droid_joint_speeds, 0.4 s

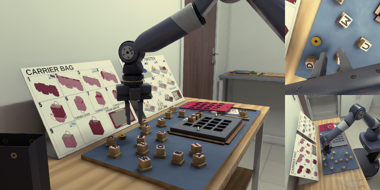R joints -14 57 61 0 63 61, 615 136 87, -1 -1 -100, -73 -68 1, 28. Torso joints 511. Base. Camera 154 784 337, 54 -82 -20, -84 -55 -1

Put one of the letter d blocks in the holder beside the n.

[-0.23, 0.41, -0.71, 0.00, 0.30, 0.84, 0.75, 0.000, 0.000, 0.000, 0.000]
